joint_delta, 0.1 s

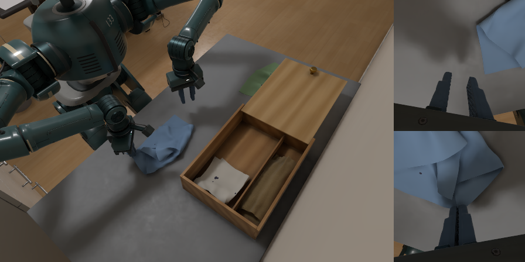R joints 107 46 -111 125 -85 76 36, 359 -162 34, -1 0 -100, 65 -76 0, 2. L joints 108 34 -106 116 -78 79 49, 381 101 70, -1 0 -100, -50 -87 0, 25. Torso joints 258. Base. Camera 833 -355 739, -40 43 -80, 79 62 -6

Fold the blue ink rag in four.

R500500500500500500499499 L487463506491493494480500
